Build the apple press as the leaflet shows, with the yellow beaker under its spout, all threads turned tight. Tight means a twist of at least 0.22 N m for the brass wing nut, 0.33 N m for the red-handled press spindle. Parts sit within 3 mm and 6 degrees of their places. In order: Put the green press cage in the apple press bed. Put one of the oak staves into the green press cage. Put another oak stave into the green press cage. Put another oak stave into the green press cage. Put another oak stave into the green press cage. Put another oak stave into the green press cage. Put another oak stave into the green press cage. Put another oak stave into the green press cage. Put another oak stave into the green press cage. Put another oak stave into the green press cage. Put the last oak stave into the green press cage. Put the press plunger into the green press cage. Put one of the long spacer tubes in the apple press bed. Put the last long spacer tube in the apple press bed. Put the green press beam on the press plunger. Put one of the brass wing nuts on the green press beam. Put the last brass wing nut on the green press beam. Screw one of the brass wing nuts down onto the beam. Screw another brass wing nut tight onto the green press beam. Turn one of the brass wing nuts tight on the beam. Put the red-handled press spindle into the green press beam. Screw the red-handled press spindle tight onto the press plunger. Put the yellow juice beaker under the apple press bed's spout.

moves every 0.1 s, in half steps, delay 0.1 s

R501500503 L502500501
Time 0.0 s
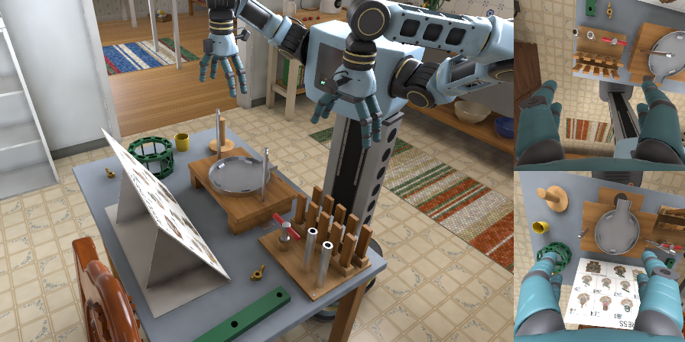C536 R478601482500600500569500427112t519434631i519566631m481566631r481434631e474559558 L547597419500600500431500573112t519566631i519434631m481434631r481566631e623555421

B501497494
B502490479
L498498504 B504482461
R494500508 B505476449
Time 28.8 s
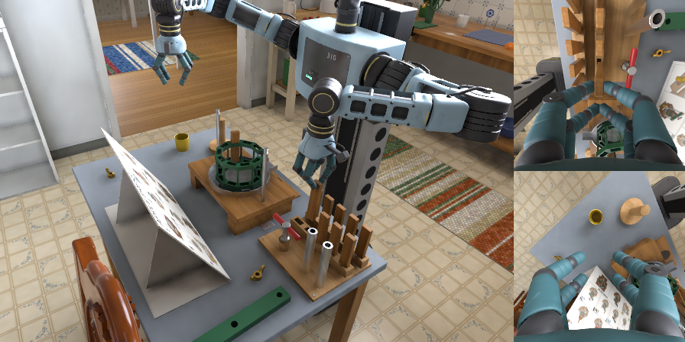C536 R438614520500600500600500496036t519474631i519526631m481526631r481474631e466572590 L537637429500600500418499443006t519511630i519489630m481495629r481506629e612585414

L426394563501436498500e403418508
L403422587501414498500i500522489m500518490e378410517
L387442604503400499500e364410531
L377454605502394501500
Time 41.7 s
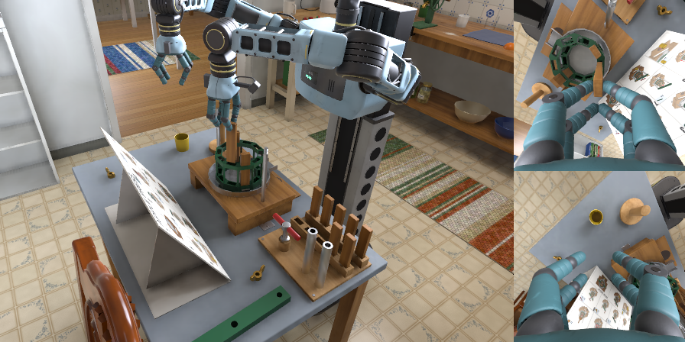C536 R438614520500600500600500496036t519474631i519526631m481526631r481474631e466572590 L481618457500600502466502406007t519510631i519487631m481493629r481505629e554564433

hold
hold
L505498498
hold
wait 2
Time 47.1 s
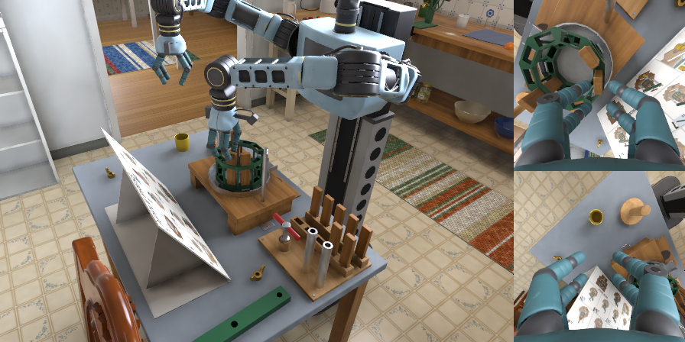C536 R438614520500600500600500496036t519474631i519526631m481526631r481474631e466572590 L481637456501600501466501406022t519519631i519481631m481481631r481518631e552572431

L550462375500524500500
L567478359500530500500e582502446
L592488367500534500500
L616494382498536499500
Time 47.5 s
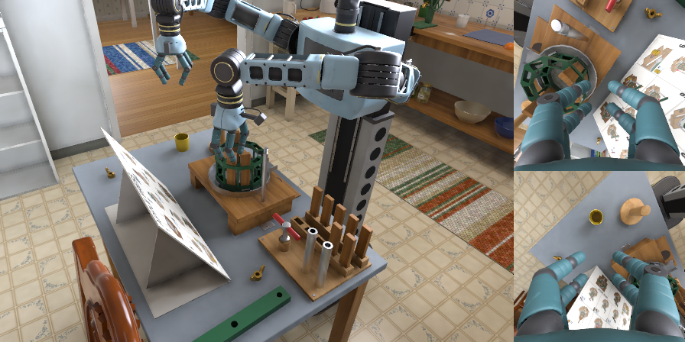C536 R438614520500600500600500496036t519474631i519526631m481526631r481474631e466572590 L487630441500600501456501410022t519519631i519481631m481481631r481519631e562570424

L635506406498536499500
L646522428498534499500
L653538445498534499500
L656550455498534499500
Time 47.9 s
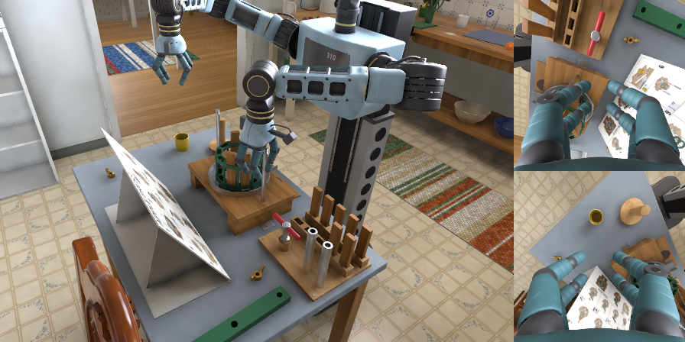C536 R438614520500600500600500496036t519474631i519526631m481526631r481474631e466572590 L505631424500600500440500420022t519519631i519481631m481481631r481519631e582573416

L658556461499534497500
L656558460501534498500
L654560456501534498500
L644562453500532500500
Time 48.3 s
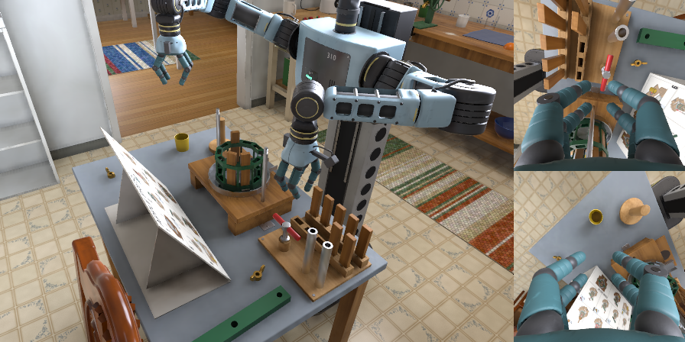C536 R438614520500600500600500496036t519474631i519526631m481526631r481474631e466572590 L529638417500600500427500431022t519519631i519481631m481481631r481519631e606582413

L612570464498524499500
L574580475499516497500
L540578489
L518568496499504497500
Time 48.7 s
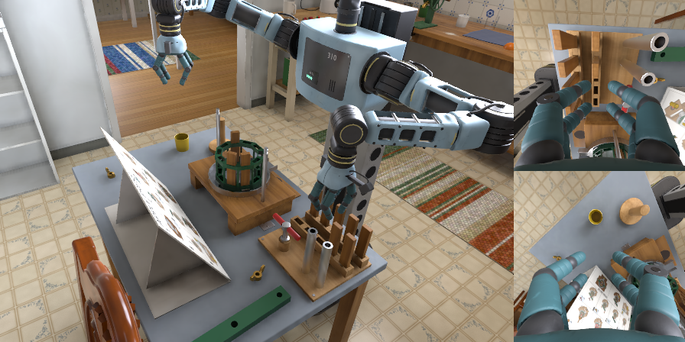C536 R438614520500600500600500496036t519474631i519526631m481526631r481474631e466572590 L547649411499600500418499442022t519519631i519481631m481481631r481519631e624593417

L507546499
hold
hold
hold
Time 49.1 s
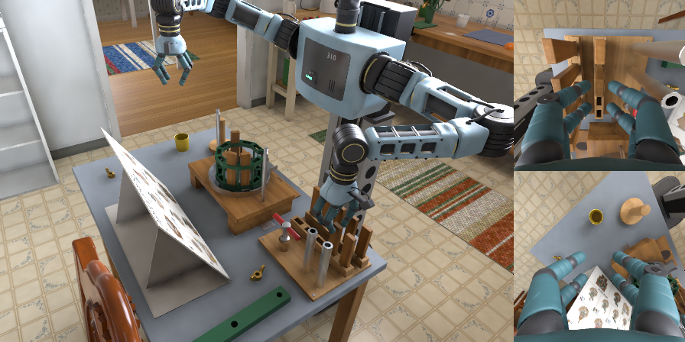C536 R438614520500600500600500496036t519474631i519526631m481526631r481474631e466572590 L549658410500600500417500444022t519519631i519481631m481481631r481519631e625595418

hold
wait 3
L500498504
hold
hold
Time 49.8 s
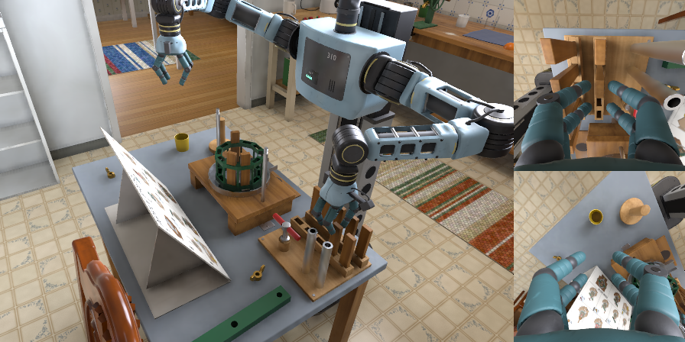C536 R438614520500600500600500496036t519474631i519526631m481526631r481474631e466572590 L549658410500600500417500444022t519519631i519481631m481481631r481519631e625595418

hold
hold
Lt500495500i500505500m500505500r500495500
hold
Lt500495500i500505500m500506500
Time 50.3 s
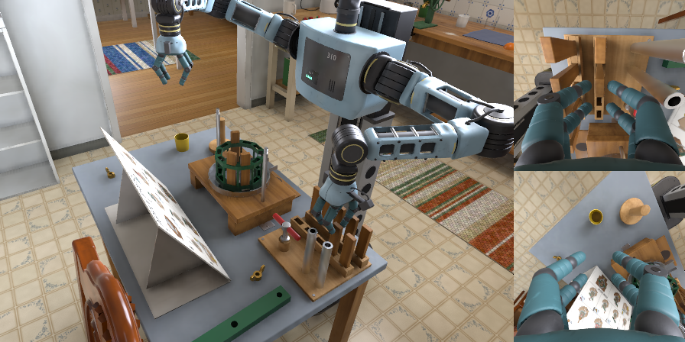C536 R438614520500600500600500496036t519474631i519526631m481526631r481474631e466572590 L549658410500600500417500444018t519517631i519483631m481483631r481517631e625595418

Lt500495500i500505500m500506500r500495500
Lt500495500i500505500m500505500r500495500
Lt500496499i500506498m500506498r500494498
Lt500489494i500518491m500517491r500483492
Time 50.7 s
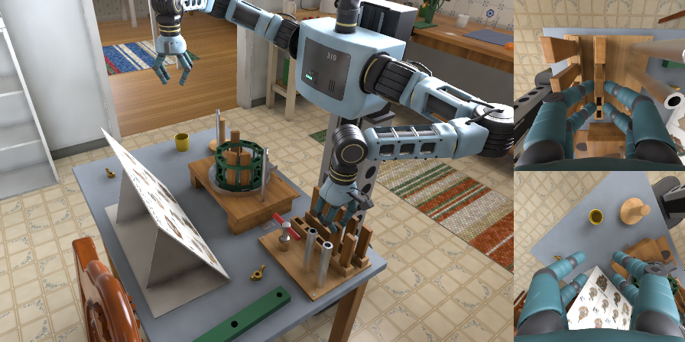C536 R438614520500600500600500496036t519474631i519526631m481526631r481474631e466572590 L549658410500600500417500444009t519512631i519487632m481489631r481512631e625595418

Lt500482490i500528483m500525484r500475485
L500476500t500485492i500523487m500518489r500482489
L500436500i500523488m500517491r500484491
L478404511t500485493i500524487m500518490r500482490
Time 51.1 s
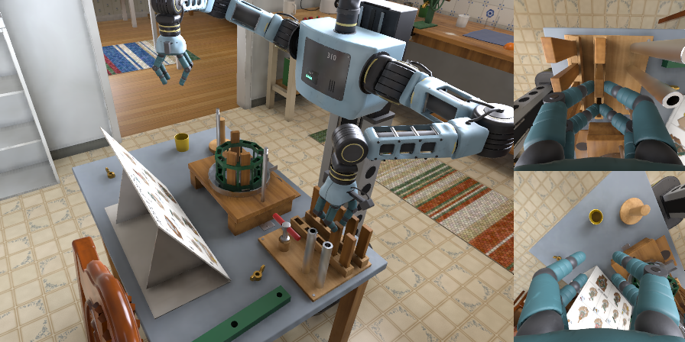C536 R438614520500600500600500496036t519474631i519526631m481526631r481474631e466572590 L549657410500600500417500444006t519511630i519489630m481495628r481506628e625595418

L442390528t500484493i500525487
L408392547e402426471
L384398559e379416473
L375400566e371410484
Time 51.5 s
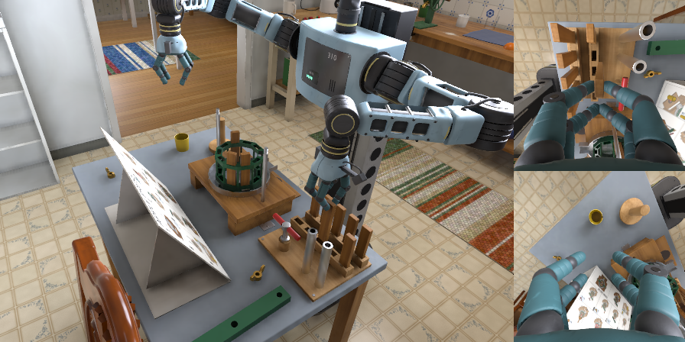C536 R438614520500600500600500496036t519474631i519526631m481526631r481474631e466572590 L540641414500600500417500444006t519511630i519489631m481495628r481506628e619590415

L374404572e366414498
L376406577t500486493i500524487m500517490r500483490
L379408581
L379408585502500501500t500486494i500523488m500517491r500484491
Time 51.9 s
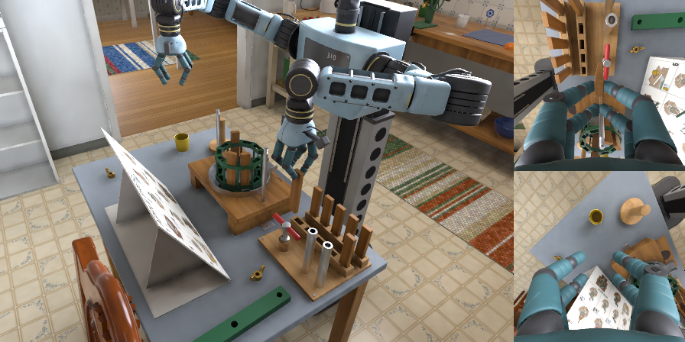C536 R438614520500600500600500496036t519474631i519526631m481526631r481474631e466572590 L521626424501600500417501444006t519511630i519489631m481495628r481506628e599576413

L381408589
L383414594
L384424602e371450570
L383440611
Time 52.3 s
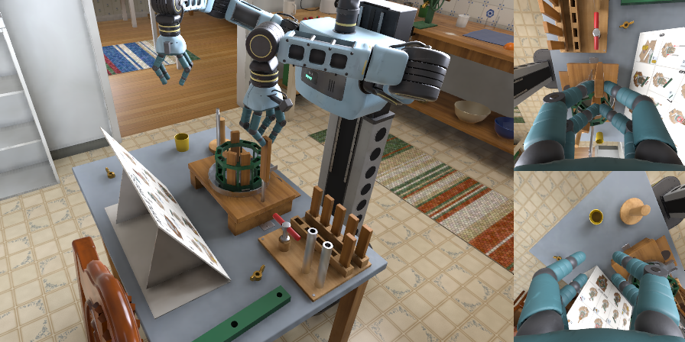C536 R438614520500600500600500496036t519474631i519526631m481526631r481474631e466572590 L502612437501600500417501444006t519511630i519489631m481495628r481506628e578567419

L382456617
L388474620t500487494i500522489m500516491r500485492
L396492617502500501500
L419516598
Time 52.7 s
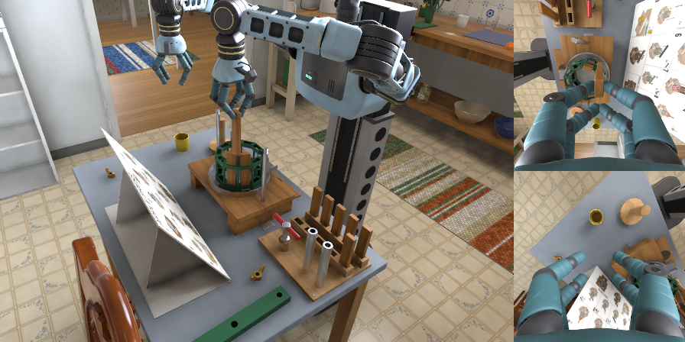C536 R438614520500600500600500496036t519474631i519526631m481526631r481474631e466572590 L484606454502600500417502444006t519511630i519489631m481495629r481506628e559561432

L450544562
L477564531
L494568508
L502556501
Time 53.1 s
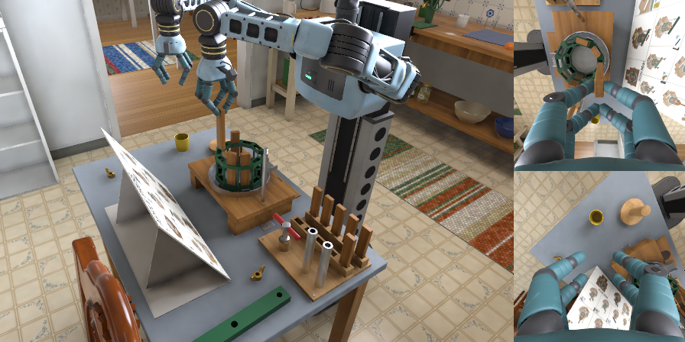C536 R438615520500600500600500496036t519474631i519526631m481526631r481474631e466572590 L475612465502600501417502444006t519511630i519489631m481495628r481506628e548563441

L503534499
hold
hold
hold
